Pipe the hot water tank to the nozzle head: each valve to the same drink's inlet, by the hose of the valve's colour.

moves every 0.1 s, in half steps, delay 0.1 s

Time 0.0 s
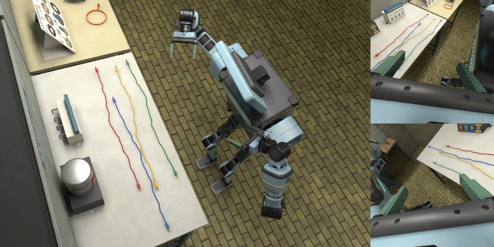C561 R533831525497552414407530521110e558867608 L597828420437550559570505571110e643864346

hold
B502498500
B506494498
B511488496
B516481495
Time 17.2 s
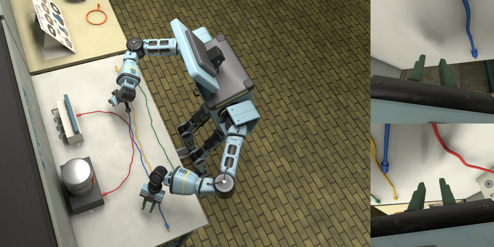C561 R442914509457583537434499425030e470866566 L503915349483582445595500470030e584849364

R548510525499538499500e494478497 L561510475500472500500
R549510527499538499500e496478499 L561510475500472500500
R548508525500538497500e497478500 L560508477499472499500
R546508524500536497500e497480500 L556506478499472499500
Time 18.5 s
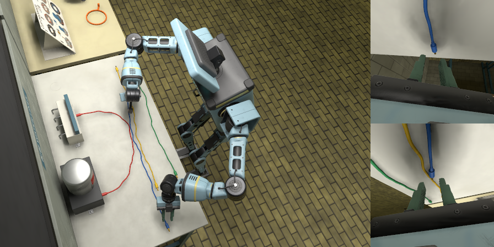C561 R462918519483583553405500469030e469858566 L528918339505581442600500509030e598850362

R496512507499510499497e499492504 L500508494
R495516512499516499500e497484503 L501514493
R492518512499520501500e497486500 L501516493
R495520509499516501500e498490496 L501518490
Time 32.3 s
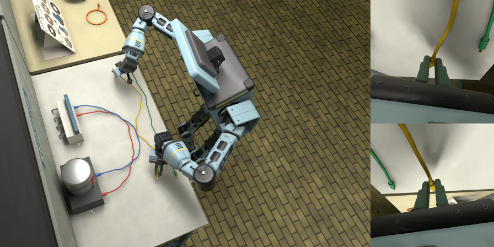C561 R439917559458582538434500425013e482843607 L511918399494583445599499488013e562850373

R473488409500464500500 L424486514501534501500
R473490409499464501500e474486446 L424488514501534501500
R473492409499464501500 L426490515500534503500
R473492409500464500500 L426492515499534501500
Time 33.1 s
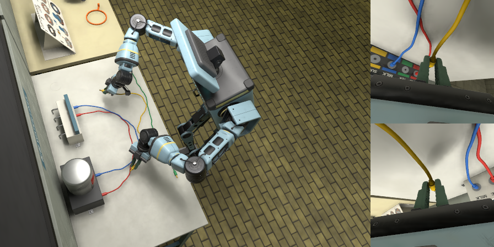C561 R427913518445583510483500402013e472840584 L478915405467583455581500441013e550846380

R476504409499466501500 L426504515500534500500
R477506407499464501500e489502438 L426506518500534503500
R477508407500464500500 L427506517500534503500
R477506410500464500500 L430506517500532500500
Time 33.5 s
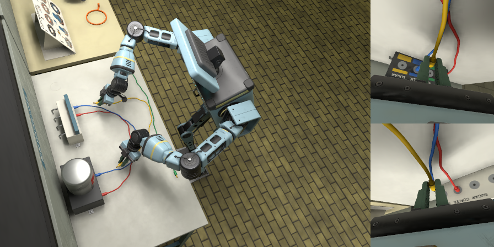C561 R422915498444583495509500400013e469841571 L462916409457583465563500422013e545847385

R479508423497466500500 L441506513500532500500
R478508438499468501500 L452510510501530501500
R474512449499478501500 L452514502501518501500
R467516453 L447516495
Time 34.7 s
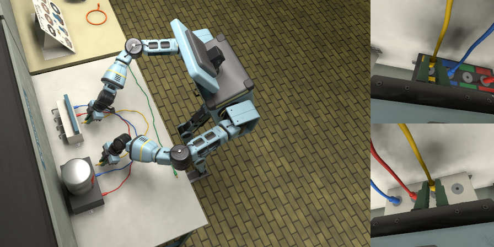C561 R409920472448583478539500408013e469848549 L437922410449583478540500408013e535854397

R488498495 L488496495
R487500493 L488500495
R487500493 L486500495
R484500493 L484500493
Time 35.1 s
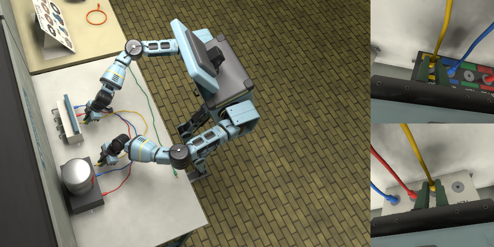C561 R406920471450584479539500408013e469849547 L435921408449583478540500408013e534854400

R481500491 L483500492
R477500492 L478502491
R471502490500500503500 L474500490
R467502488 L471502487
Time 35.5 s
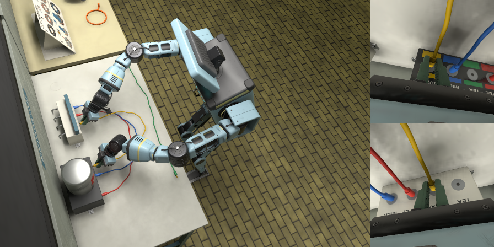C561 R404920470451584479539500408013e470851544 L432921407449583478540500408013e532855402

R461502486 L467502486
R457502484 L463502484499502504500
R461502486497502506500 L467502486
R466502487 L470502488
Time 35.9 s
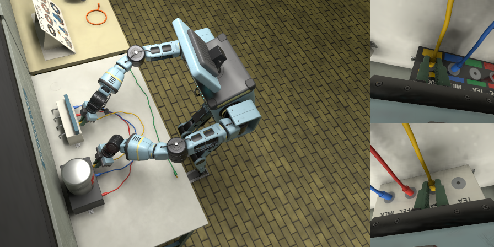C561 R402920469452586480539500408014e471853539 L430921406451584478540500409013e530857407

R479502494 L483500492
R494502500 L496500499
R499502501 L501500501
R500502503 L503500503
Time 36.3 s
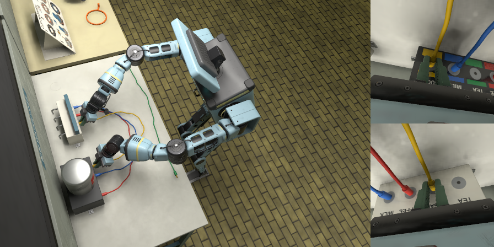C561 R402920469451585479539500408013e470851542 L430921406450583478540500408013e531856403

R500500503 L503500503
hold
hold
R500500503500500500517 L503500503500500500517
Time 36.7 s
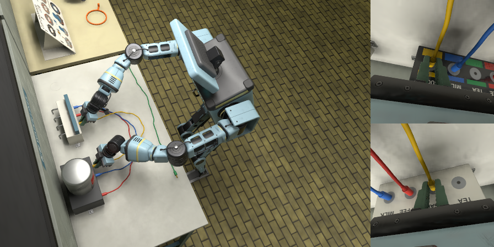C561 R402920469450584479539500408013e470851543 L430921406448583478540500408013e531856403

hold
R501500501
hold
R506492500 L507492501
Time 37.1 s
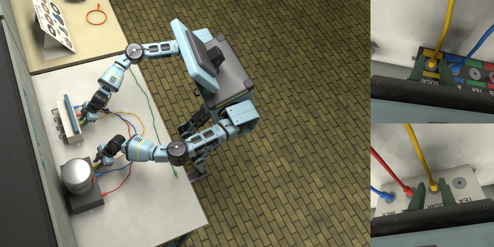C561 R402920469450584479539500408030e470851543 L431921407448583478540500408030e532856403

R513478507 L519476506
R525466520500502500500 L533464509500498500500
R537460537500504500500 L551462510500494500500
R539468552500510500500 L561470508501484499500e527462462
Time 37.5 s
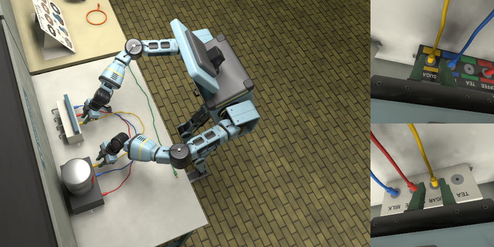C561 R406915472450584479538500407030e469847547 L436916408449583477541500409030e534852398

R533484561500522500500 L558484502501474499500
R532496571500530500500 L559496501500468500500
R533502582501532499500e502478557 L568502498499464499500
R537502589501532499500 L573498497501464499500
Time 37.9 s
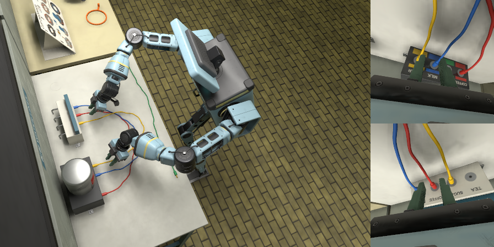C561 R415911489446583490518500402030e468839564 L452913409456583466561500421030e540845390

R538500591500532500500 L578500499501464499500
R536500591500530500500 L576500497500464500500
R536504591501530499500 L575502499501464499500
R537504589501532499500 L576502500500464497500
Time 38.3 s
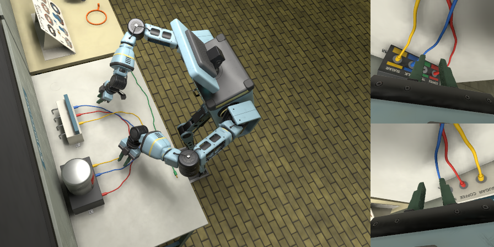C561 R422912507445583501498500400030e470838575 L467912408465583457578501438030e543844387

R537504589500532500500 L576504500500464497500
R538506591500532500500e519498562 L576504500501464499500
R538506591501532499500e520498557 L578506502501464499500
R538506591501532499500e522502553 L578506502500464500500
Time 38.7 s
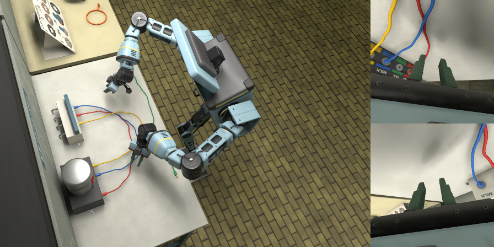C561 R431912527446583515474500404030e473838588 L484913409478584450592501461030e547845384

R540508589501530499500 L576508500500464500500
R538506588500530500500 L575506502501464499500
R538508591500532500500 L577508503500466497500e512502490
R538510591500532500500 L577508503500466497500e510484493
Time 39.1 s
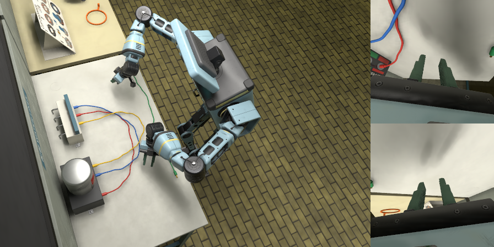C561 R439914547451583527452500412030e479839601 L501915409492584446599501488030e550847381

R540510589501532499500 L577508503500464500500e508470494
R540510586503532500500 L577508503500464500500e511478491
R540510586501530501500 L577508503501464499500e515492490
R538508585500530500500e556526560 L574510503501464499500e515486490
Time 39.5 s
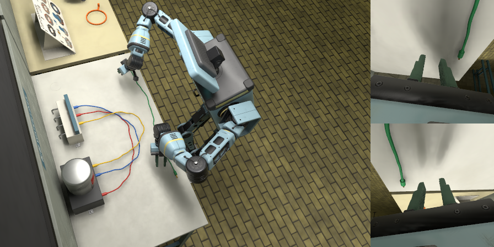C561 R448916567459583538432500426030e488843614 L518916410507584446599501514030e552843379

R537508584500530500500 L574510503501466499500e517486488
R531510573501524499500 L564508505501472499500
R522504550500518500500 L545504504500478500500
R512502528501512501500 L527504500500486500500
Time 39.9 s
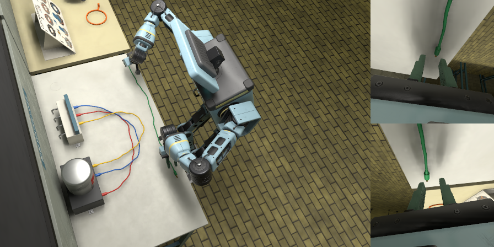C561 R457918584468583545418500443030e502848627 L534918410520584450592501539030e557842376

R506502511
hold
hold
hold
R493516507 L504516490
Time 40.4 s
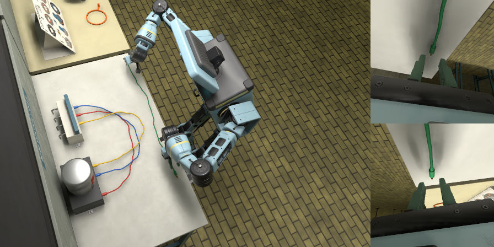C561 R457918586469583547417500444030e503848628 L535918410522584451591500541030e558842375

R488532513499500499500 L508534480499500499500
R488538513 L508542480
R490536510 L507540484
R496532507 L504534490
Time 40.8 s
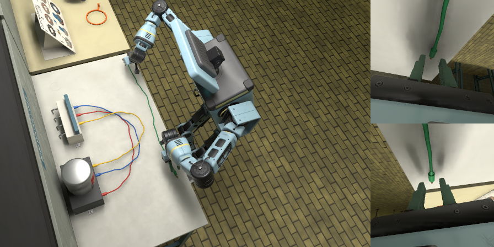C561 R455924588469583546417500444030e503849628 L537924407522584450591500541030e559845374

R497526503 L501528496
R500516500 L500516500
hold
hold
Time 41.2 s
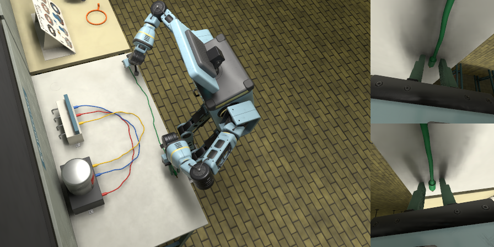C561 R455929589469583547417500444030e501850627 L537930406522584450591500541030e559849374

R500502500500500500470 L500502500500500500470
hold
hold
hold
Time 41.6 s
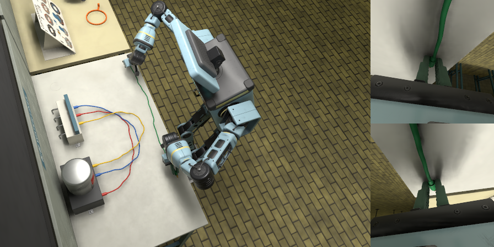C561 R455929589469583547417500444013e501850627 L538930406523584450591500541013e559849374

hold
hold
R504486493 L495482509
R508468483 L488464516
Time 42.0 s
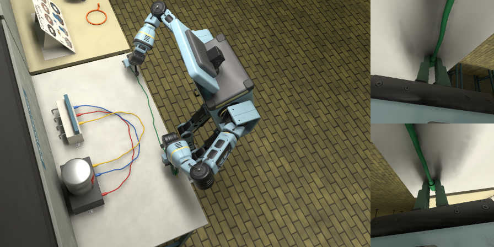C561 R455928588469583547417500444013e501850627 L537929407522584450591500541013e559848374

R507452463500498500500 L472452515500506500500
R504450446500494500500 L458450510501512499500
R492462432500484500500 L452462499500522500500e486468512
R480480424500472500500 L452480490500532500500e492474509
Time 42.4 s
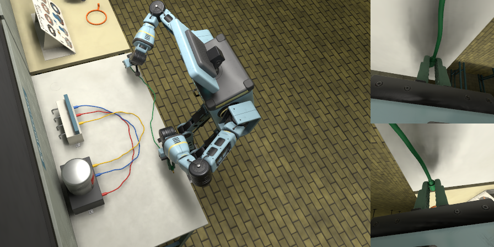C561 R456919579467583545419500441013e498848625 L530920409519584449594500535013e556844376

R473488415500466500500 L447488483500536500500e496482504
R471490408500468500500 L440490479500536500500e497484503
R470490403500468500500 L437490480500536500500
R468488402499468499500 L434488480499536501500
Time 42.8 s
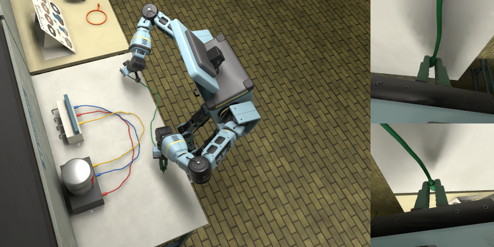C561 R450916560457583536435500424013e488846614 L518917405505584446600499508013e555839377

R471492402499466499500 L437490480500536500500
R468492402500466500500 L437490480500536500500
R468492402499468501500 L437492480501536501500
R471494402499468501500 L437496480501536501500
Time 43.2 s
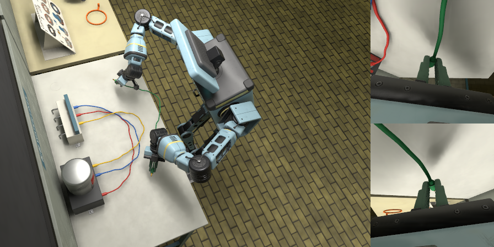C561 R443914538450583524457501410013e478844600 L504915401490584446598499481013e555837378

R471496402500468500500e474490434 L437496482499536501500
R471498402500468500500e476490431 L437498482499536501500
R470498401499466501500 L437500482500536500500
R471502402499466501500 L437502482500536500500e500498500
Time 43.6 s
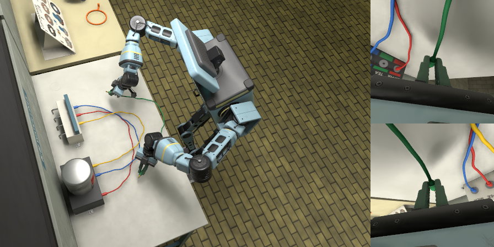C561 R435914513445583510483500401013e471842581 L488915396474584452588499452013e555836378

R473500400499468501500 L437500482501538501500e497496503
R473504400500468500500 L437502482501538501500
R473506400500466500500 L437504482500536500500
R473506403499468501500 L439506484500536500500
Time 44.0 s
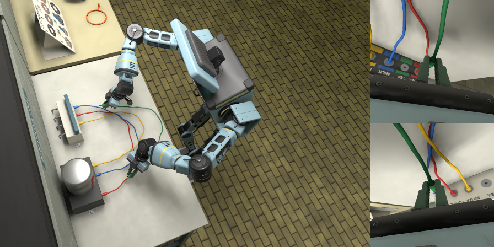C561 R429914491445583496508501400013e468844566 L474915392462584461571499429013e555836378

R473506403497468500500 L439506487501536501500
R474506405499468499500 L443506485500536503500
R476506420499468501500 L451506488499536501500
R479506437499470501500 L460506490500532500500
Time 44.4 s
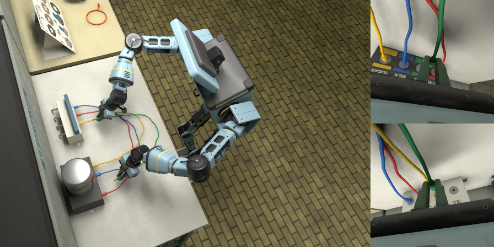C561 R424915473448584484529500404013e468846556 L462916389453584472552500414013e553838379

R473510447500482500500 L456510489500520500500
R464514453 L449514485500510500500
R465520464 L451520482
R470518480499500501500 L463518484
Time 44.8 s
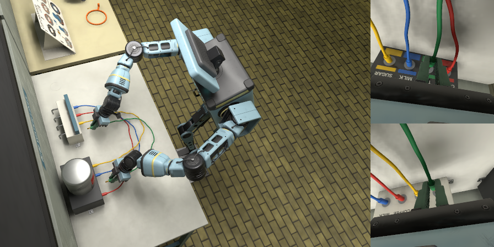C561 R416919461450584478540500408013e470851542 L451920386451584478540500408013e548843383

R481508491 L480510492
hold
hold
hold
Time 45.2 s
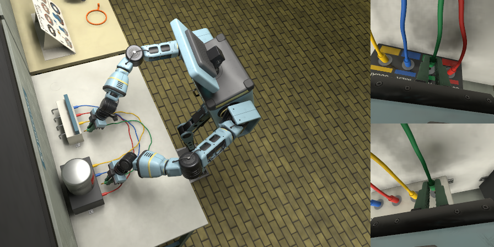C561 R414920460449583478540500408013e470852540 L448921385450584478540500408013e546845385

hold
hold
R496500499 L497500497
R490500496500498500500 L494500495501498499500
R488500495 L491500495
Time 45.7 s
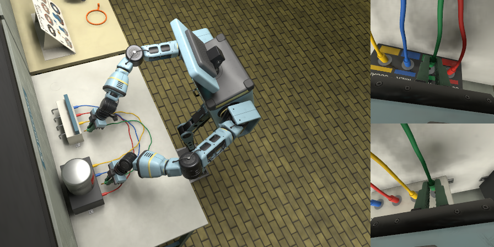C561 R413920459449583477540500408013e471852540 L448921384450584478540500408013e545846385

R487500493 L488500495
R487500493 L486502495
R484500493 L484502493
R480500492 L483500492
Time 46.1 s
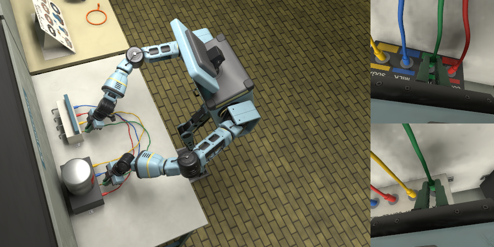C561 R411920458450583477541500409013e471853538 L445921383451584478541500409013e544847387

R477500492 L480500492
R471502490 L473500488
R468502487 L468502487
R461500486 L465502484
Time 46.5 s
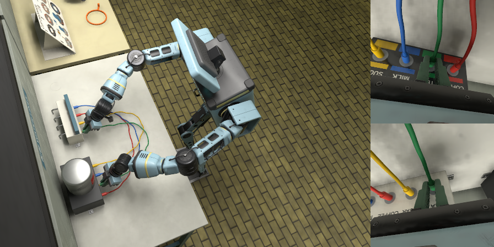C561 R409920457451584478541500409013e473855534 L443921382452585478541500409013e541849390

R458502483 L460502482
R461502486
R466502487
R479502494 L483500492
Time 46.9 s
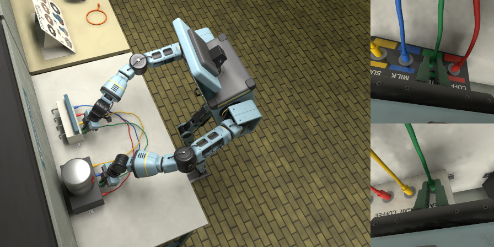C561 R407920456453586479540500409013e475856529 L441921381454586479540499409013e538851393

R494502500 L494500497
R500502503 L500500500e512482487
R503502503 L501500501
L501500501
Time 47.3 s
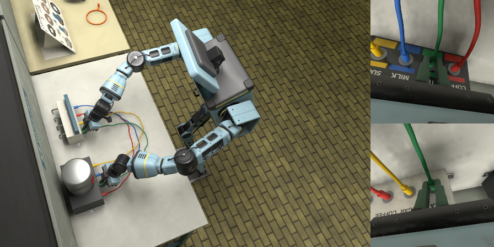C561 R407920456450584477541499409013e472855533 L441921381452585478540500409013e540848390

hold
hold
R503502503503500500517 L503500503500500500517
hold
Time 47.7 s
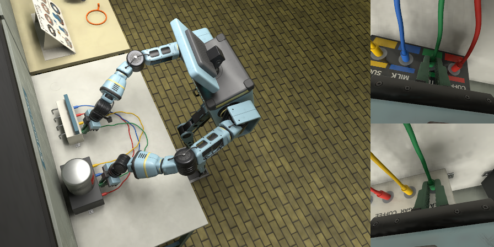C561 R407920456450583477541499409013e472854534 L441921381451584478540500409013e541848390

R503502503
hold
R504492501 L506492500
R514478505 L513478504
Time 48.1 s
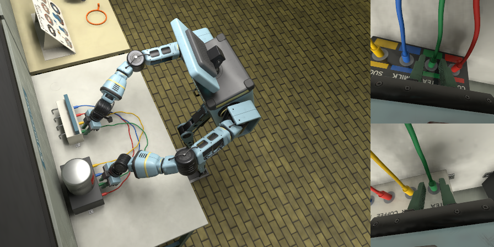C561 R408920457450584478541500409030e472854534 L442921382451584478540500408030e541847389

R529460513500500500506 L527458512500500500506
R545446523 L545446520
R559440528499500499513 L559440525500500500511
R568444530 L568444530
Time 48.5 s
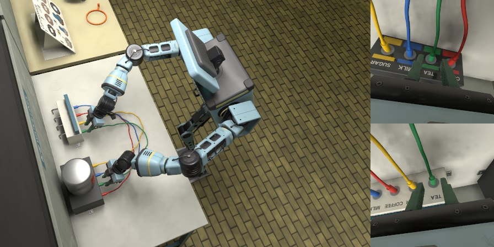C561 R413912459449583478541500409036e470848541 L448913384451584478540500409036e546840384

R570450530500500500509e495452553 L570450530501500499509
R570452530e499452545 L570454530
R560460526501500499504 L560462526499500499504
R545472520 L545472520
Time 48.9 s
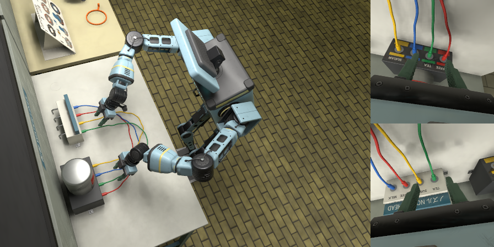C561 R430899467449583477541500409060e469836555 L465900391451584478541500409060e560829376

R526486510 L526486510
R510494504
L500500500
L499500501
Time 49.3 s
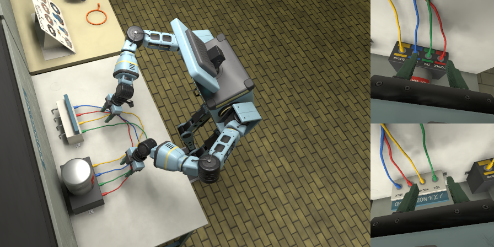C561 R435896469449583478541500409060e469834557 L470898393451584478541500409060e563828375

hold
hold
hold
hold
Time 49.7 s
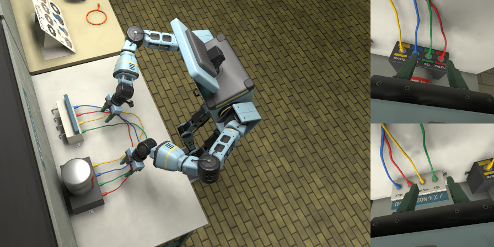C561 R435896469449583478541500409060e469834556 L469897394451584478541500409060e563828375

hold
hold
hold
hold
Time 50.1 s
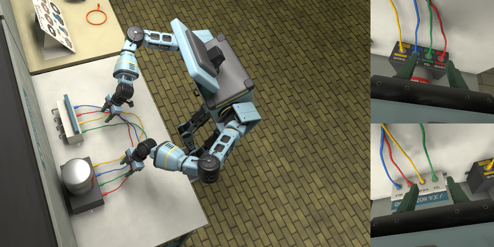C561 R435896469449583478541500409060e469834556 L469898394451584478541500409060e563828375

hold
hold
hold
hold
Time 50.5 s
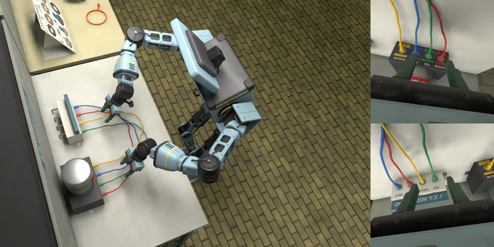C561 R435896469449583478541500409060e469834556 L469898394451584478541500409060e563828375

done
